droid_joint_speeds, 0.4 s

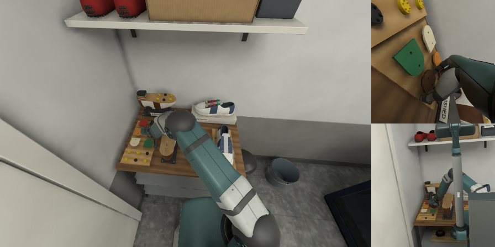R joints -44 62 84 -14 -48, 575 469 19, 54 -10 -84, 18 98 0, 44, tips 15 6 124, 16 86 125, 6 44 74. Torso joints 652. Base. Head 5 50. Camera 17 180 813, 64 6 -77, 9 -100 0

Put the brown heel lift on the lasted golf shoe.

[0.00, 0.00, 0.00, 0.00, 0.00, 0.76, 0.000, 0.011, -0.001, 0.000, -0.016, -0.001, 0.000, -0.001, -0.007, 0.000, 0.000, 0.000, 0.000, 0.00, 0.00]
